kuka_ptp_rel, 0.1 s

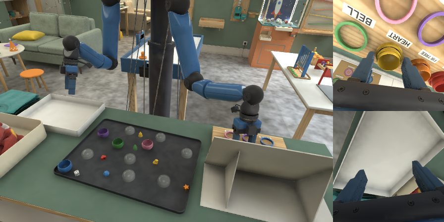R joints -10 5 125 0 -112 35, 478 -145 134, 31 5 -95, 39 90 18, 94. L joints 69 22 88 5 -100 -28, 284 688 56, 13 12 -98, -64 77 0, 57. Torso joints 665. Base. Camera 994 745 625, -71 -44 -55, -55 84 4

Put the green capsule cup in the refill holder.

L: PTP_REL {A1 0.07, A2 0.27, A3 1.57, A4 0.05, A5 -1.82, A6 0.10}
